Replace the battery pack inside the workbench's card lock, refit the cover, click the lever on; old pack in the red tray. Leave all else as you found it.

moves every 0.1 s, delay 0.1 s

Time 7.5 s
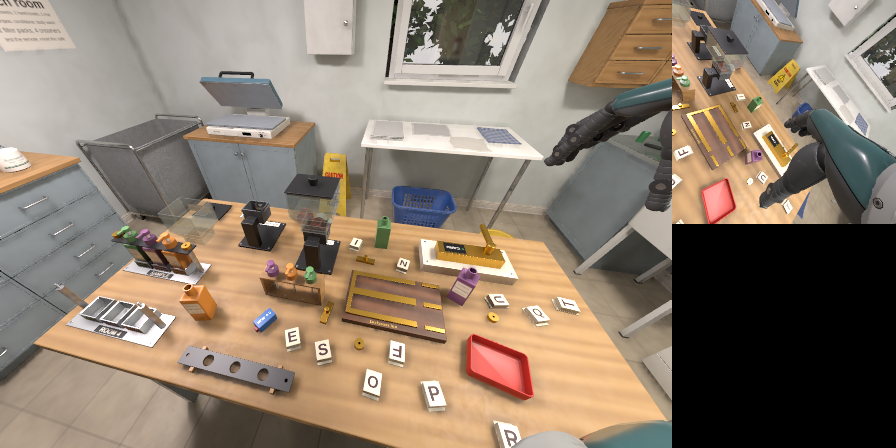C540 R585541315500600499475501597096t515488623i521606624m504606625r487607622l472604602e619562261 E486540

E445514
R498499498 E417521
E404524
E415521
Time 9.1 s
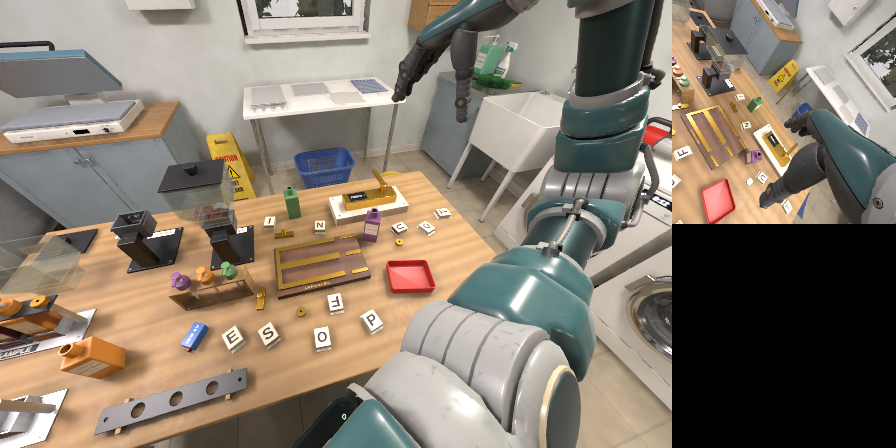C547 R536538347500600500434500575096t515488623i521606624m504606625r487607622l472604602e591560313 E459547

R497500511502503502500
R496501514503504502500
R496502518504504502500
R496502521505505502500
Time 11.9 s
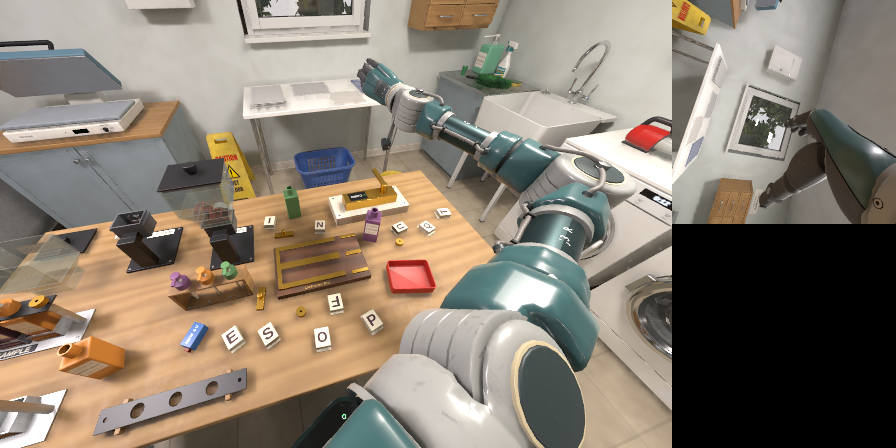C547 R530556437527498596404486526096t515488623i521606624m504606625r487607622l472604602e588561317 E459547

R479511492520487448500e498499502
R484507489519491455500
R489505488518492459500
R495508488518492460500
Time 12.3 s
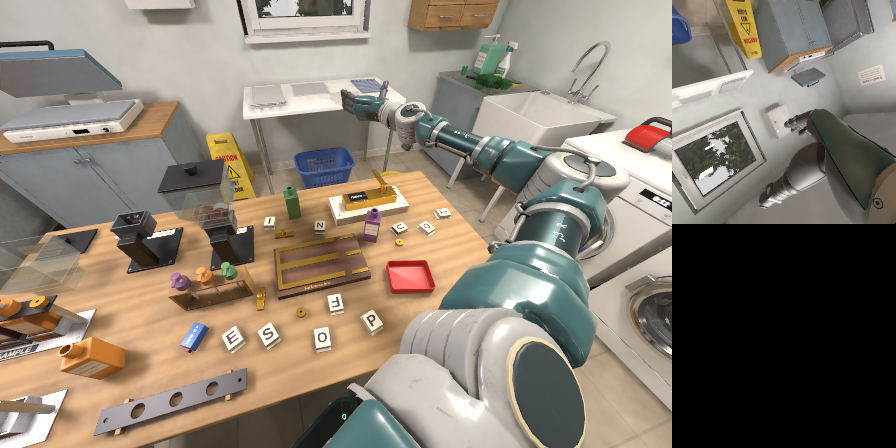C547 R520562435490459591419556516096t515488623i521606624m504606625r487607622l472604602e588561317 E459547

R499511486517492461500e505508493
R503517486516493461500
R508519486516493457500
R507524485516490457500
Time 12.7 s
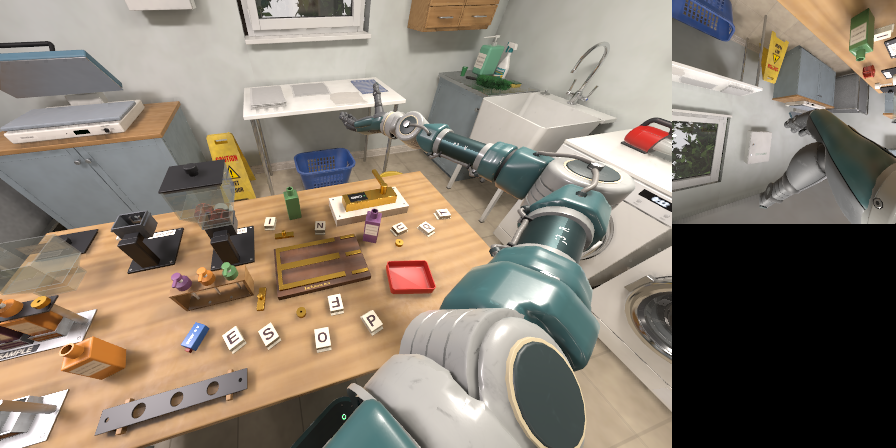C547 R519568430457455578456586525096t515488623i521606624m504606625r487607622l472604602e591563314 E459547

R496533485511486464500
R482537488507482470500
R473538489505480472500
R472537489504480472500e485488516
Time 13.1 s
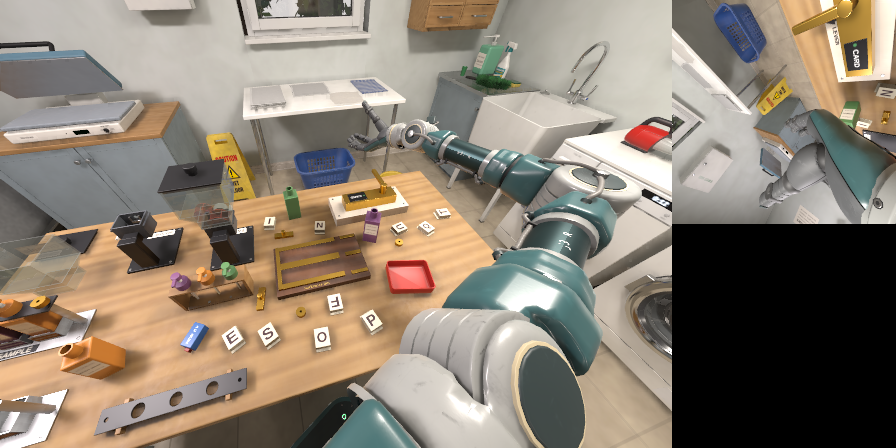C547 R514582426428471563489594531096t515488623i521606624m504606625r487607622l472604602e589563316 E459547

R475536489504481471500
R478533489504481471500
R481530490504481472500
R484526491504481473500e474475518
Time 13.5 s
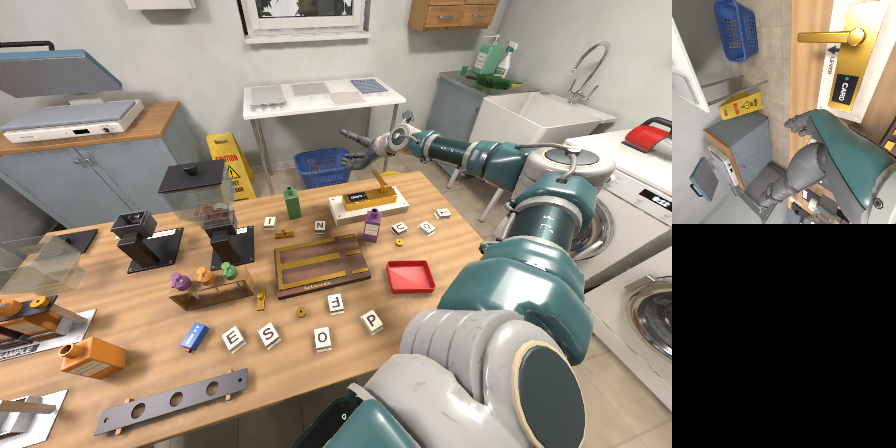C547 R503600421407507536522589539096t515488623i521606624m504606625r487607622l472604602e582557322 E459547

R487521493504483473500e468462519
R492514497505484472500
R497513497505485472500
R501511498504486474500
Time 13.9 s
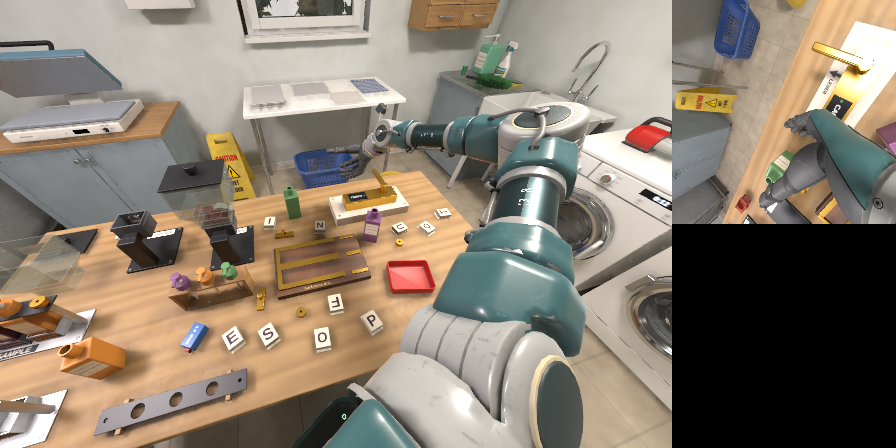C547 R499608420411542517544573552096t515488623i521606624m504606625r487607622l472604602e570544329 E459547

R504504500504488475500
R507499502504490475500
R508495504504491476500
R511492504503492477500
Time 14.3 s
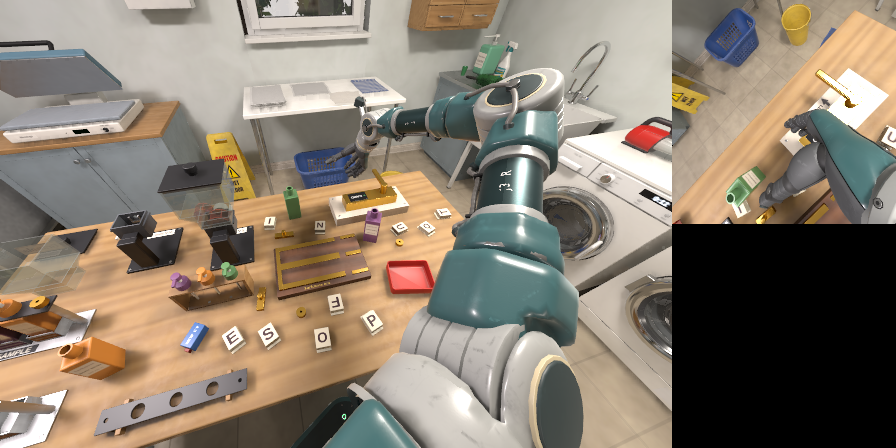C547 R502610421429570508557551564096t515488623i521606624m504606625r487607622l472604602e560536332 E459547

R517492504503494478500
R528493505502496476500
R538495504501497474500
R545497502499498474500
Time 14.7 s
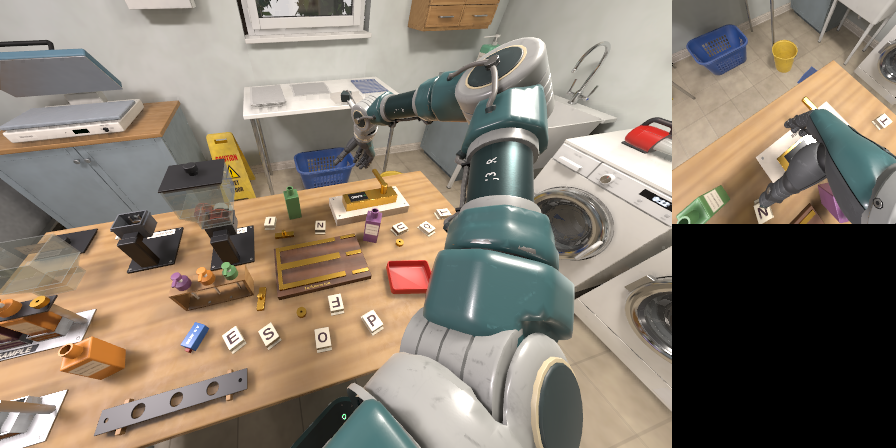C547 R511608423452588506566531569096t515488623i521606624m504606625r487607622l472604602e553530332 E459547

R546498499498500476500
R543497498498501479500
R537495497498501482500
R531495497498501485500
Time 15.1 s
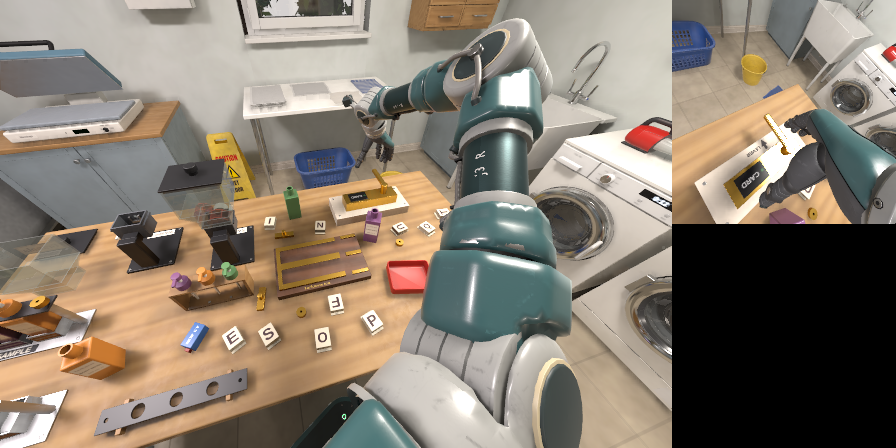C547 R533608424486599503573509568096t515488623i521606624m504606625r487607622l472604602e549527332 E459547

R524495497498502488500
R518495497499501491500
R512496497499501494500
hold
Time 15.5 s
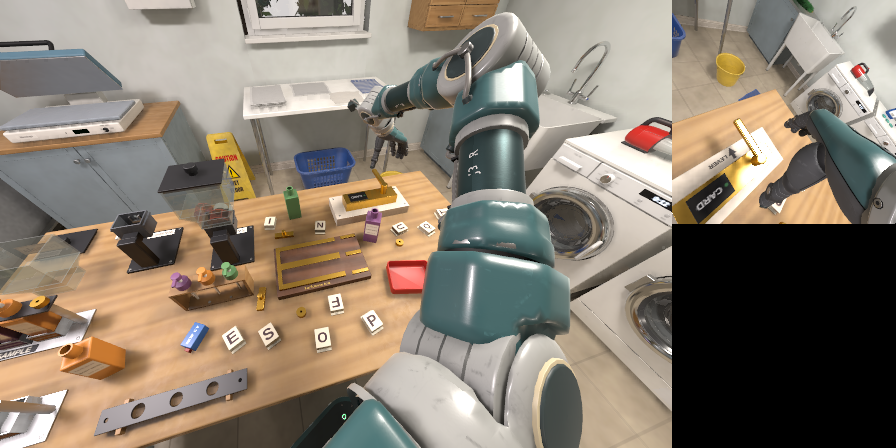C547 R542606423499600501575500567096t515488623i521606624m504606625r487607622l472604602e548526332 E459547

R501499497500500499500
hold
R500499498
hold
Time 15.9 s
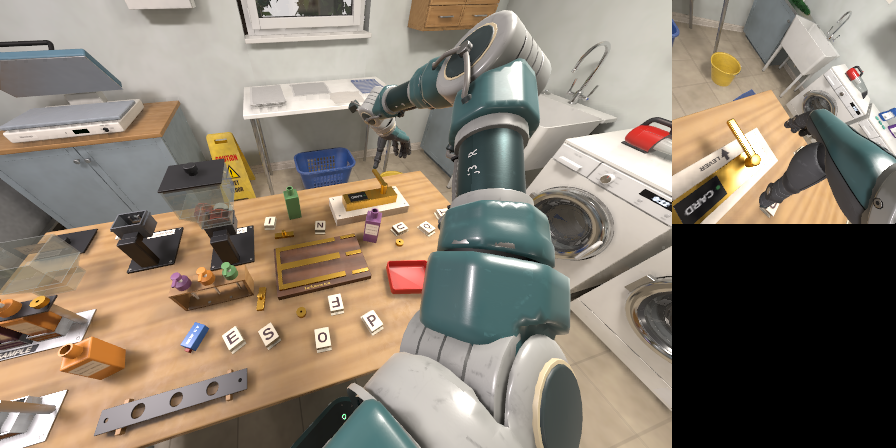C547 R542606423500600501575499567096t515488623i521606624m504606625r487607622l472604602e548526332 E459547

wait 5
R501499497
R502500495
R502501494
R502501495
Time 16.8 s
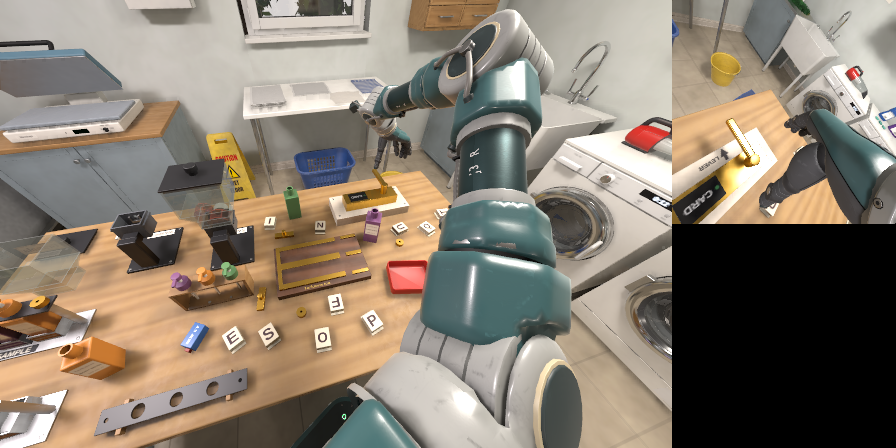C547 R543607422500600501575499567096t515488623i521606624m504606625r487607622l472604602e548526331 E459547

hold
hold
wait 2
Ri501500500r500494501l500499501
Ri502500500m501500500r500467498l502482507
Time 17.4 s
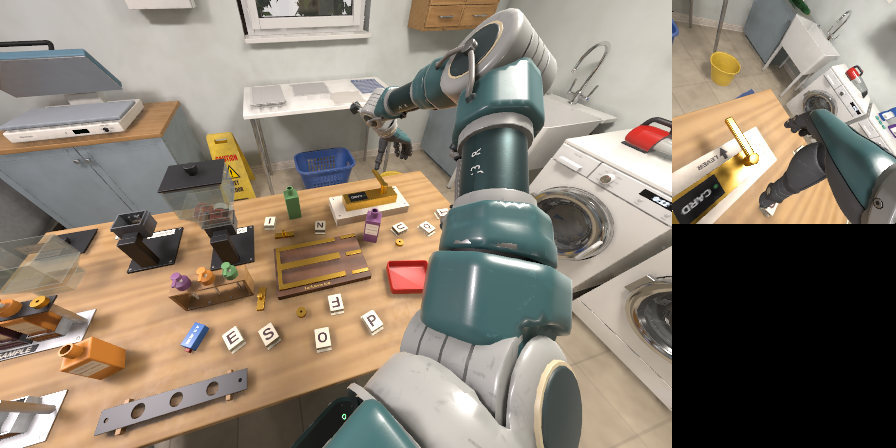C547 R543607422500600501575500567096t515488623i522606624m504606625r488603622l472603603e549526331 E459547

Rm502500500r502438474l505451500
Ri502500500r502443453l507437474
Rr503467451l505455455
Rr502492471l503482458
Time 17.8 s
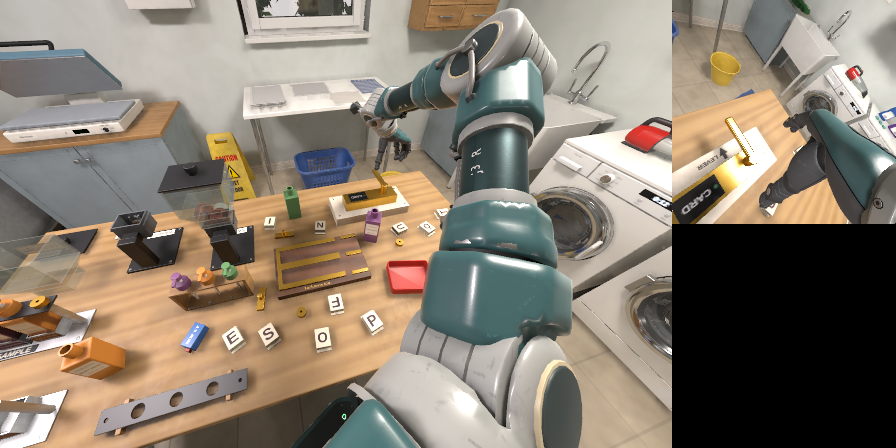C547 R543607422500600501575500567096t515488623i524605624m506606625r490541580l478540582e549526331 E459547

hold
Rl501500496
R500504499t500505501i500492501m500495500r500501496l501501497
R501514500t500510501i500486501m500489500
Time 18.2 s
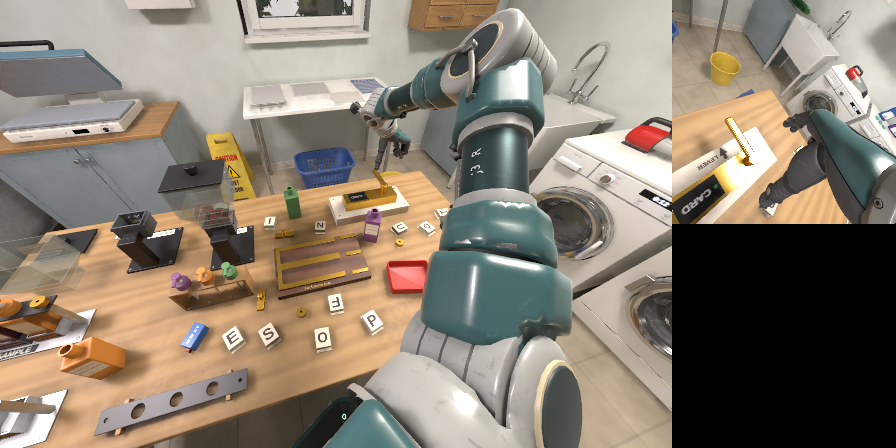C547 R543609422500600501575499567096t515490624i524601625m506604625r490540568l479539561e548526332 E459547

R501525502501501501500t500511501i500486501m500488500
R502533504t500512500i500496500m500488500
R502533504501500501500t500505500i500497500m500495500r500500499
R502527503501500501500i500501500m501500500
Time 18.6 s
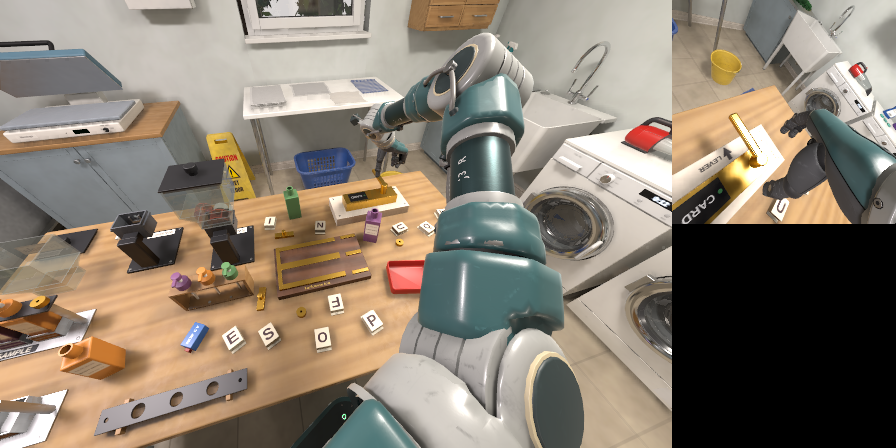C547 R543620424499600501575500566074t515502624i524592626m506591625r490540567l479539560e546533335 E459547

R501517501t500512501i500493500m500495500r500500498l500500499
Rt500502500i500499500m500498500r499500500l500499500
Rt500509500i500496500m500495500r500500499
Rt500496500i500502500m500501500r500500501l500500501
